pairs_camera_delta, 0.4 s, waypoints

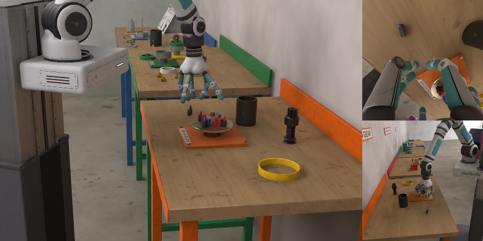R 51 -86 1785, 4 96 28, 24 26 -93, 157, tips 0 -26 146, 23 -7 147, 68 94 130, -69 95 129, -23 -8 147. Base. Camera 595, 1 -95 -32

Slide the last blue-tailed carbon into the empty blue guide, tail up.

position x=-15 y=+7 z=+100 rotation rx=+2.7 ry=+24.2 rz=+10.3 grip=+1 thumb thumb_x=+0 thumb_y=+0 thumb_z=+0 index index_x=+0 index_y=+0 index_z=+0 middle middle_x=+1 middle_y=+1 middle_z=-1 ring ring_x=+0 ring_y=+0 ring_z=+0 little little_x=+0 little_y=+0 little_z=+0 | base forward=+0 left=+0 turn_left=+0.0
